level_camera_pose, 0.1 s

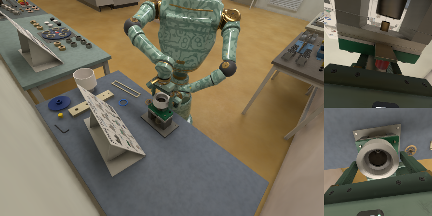R 41 590 626, 0 100 0, -78 0 62, 106. L 43 657 628, -70 0 -71, 71 0 -70, 39. Base. Camera 792, 5 73 69, 100 -7 0
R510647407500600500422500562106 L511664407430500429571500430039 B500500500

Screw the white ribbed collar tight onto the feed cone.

R510648406500600500401500516106 L511664407430500429571500430030
